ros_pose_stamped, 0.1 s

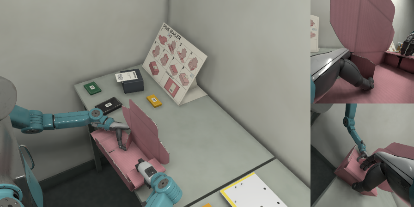R 512 -114 74, 9 38 -92, -5 92 38, 54, tips 15 11 124, 21 79 125, 5 82 125. L 558 96 19, 1 -85 -53, -92 20 -34, 57, tips 22 -12 120, 21 -84 125, 4 -84 125. Base. Camera 224 -706 1037, 37 65 -66, 87 -49 0
right_pose: {position: {x: 0.5120, y: -0.1137, z: 0.0744}, orientation: {x: -0.016, y: 0.980, z: 0.194, w: 0.051}}
right_gripper: {position: 0.0541}
right_thumb: {thumb_x: 0.0149, thumb_y: 0.0115, thumb_z: 0.1244}
right_index: {index_x: 0.0212, index_y: 0.0792, index_z: 0.1253}
right_middle: {middle_x: 0.0048, middle_y: 0.0820, middle_z: 0.1255}
left_pose: {position: {x: 0.5583, y: 0.0963, z: 0.0189}, orientation: {x: 0.485, y: -0.728, z: 0.408, w: 0.262}}
left_gripper: {position: 0.0570}
left_thumb: {thumb_x: 0.0215, thumb_y: -0.0121, thumb_z: 0.1203}
left_index: {index_x: 0.0210, index_y: -0.0842, index_z: 0.1248}
left_middle: {middle_x: 0.0042, middle_y: -0.0840, middle_z: 0.1251}
base: {forward: 0.0000, left: 0.0000, turn_left: 0.000}

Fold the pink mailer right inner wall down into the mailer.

right_pose: {position: {x: 0.5101, y: -0.0988, z: 0.0717}, orientation: {x: -0.016, y: 0.980, z: 0.190, w: 0.049}}
right_gripper: {position: 0.0536}
right_thumb: {thumb_x: 0.0149, thumb_y: 0.0108, thumb_z: 0.1244}
right_index: {index_x: 0.0213, index_y: 0.0791, index_z: 0.1253}
right_middle: {middle_x: 0.0037, middle_y: 0.0821, middle_z: 0.1255}
left_pose: {position: {x: 0.5572, y: 0.0949, z: 0.0044}, orientation: {x: 0.480, y: -0.741, z: 0.405, w: 0.238}}
left_gripper: {position: 0.0648}
left_thumb: {thumb_x: -0.0102, thumb_y: -0.0031, thumb_z: 0.1160}
left_index: {index_x: 0.0211, index_y: -0.0822, index_z: 0.1247}
left_middle: {middle_x: 0.0043, middle_y: -0.0841, middle_z: 0.1251}
